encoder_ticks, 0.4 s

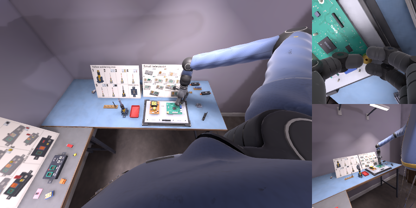R joints 92 66 -119 116 -67 -3 -162, 548 -433 825, -13 6 -99, 49 -87 -12, 3, tips 0 -13 157, 15 13 160, -15 13 160. Torso joints 770. Base. Head -22 54. Camera 123 -36 1576, 54 -22 -81, -37 -93 0
3099,2794,689,3364,1281,2015,206,3,0,-13,157,15,13,160,-15,13,160,770,0,0,2048,1797,2663

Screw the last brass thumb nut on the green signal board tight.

3076,2792,715,3356,1271,2012,627,0,0,-12,157,15,11,159,-15,9,158,772,0,0,2048,1798,2663
